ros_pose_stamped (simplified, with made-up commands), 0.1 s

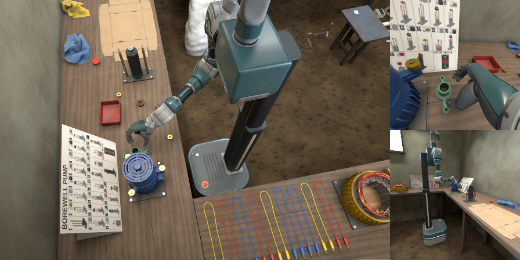R 460 -6 887, 23 37 -90, 84 -54 -1, 54, tips 15 12 124, 24 81 125, 7 82 126, -10 40 66, -21 39 60. Base. Camera 344 518 2036, -13 -41 -90, -97 23 3
pose: {position: {x: 0.4596, y: -0.0065, z: 0.8871}, orientation: {x: -0.856, y: -0.465, z: -0.196, w: 0.112}}
gripper: {position: 0.0544}
thumb: {thumb_x: 0.0148, thumb_y: 0.0123, thumb_z: 0.1244}
index: {index_x: 0.0239, index_y: 0.0815, index_z: 0.1251}
middle: {middle_x: 0.0067, middle_y: 0.0818, middle_z: 0.1257}
ring: {ring_x: -0.0099, ring_y: 0.0400, ring_z: 0.0658}
little: {little_x: -0.0211, little_y: 0.0394, little_z: 0.0595}
base: {forward: 0.0000, left: 0.0000, turn_left: 0.000}

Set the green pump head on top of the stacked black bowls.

pose: {position: {x: 0.4682, y: 0.0036, z: 0.8766}, orientation: {x: -0.857, y: -0.464, z: -0.196, w: 0.112}}
thumb: {thumb_x: 0.0146, thumb_y: 0.0116, thumb_z: 0.1244}
index: {index_x: 0.0235, index_y: 0.0822, index_z: 0.1255}
middle: {middle_x: 0.0059, middle_y: 0.0821, middle_z: 0.1257}
ring: {ring_x: -0.0100, ring_y: 0.0400, ring_z: 0.0659}
little: {little_x: -0.0212, little_y: 0.0393, little_z: 0.0593}
base: {forward: -0.0001, left: 0.0000, turn_left: 0.000}
